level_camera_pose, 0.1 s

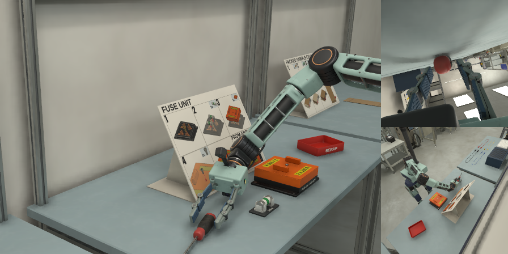R 55 577 1133, -42 37 -83, 90 1 -44, 57. Base. Camera 610, 1 29 96, 100 -2 0
R514644533458537417590501456057 B500500500

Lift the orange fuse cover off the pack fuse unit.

R517634538466543416593501463097
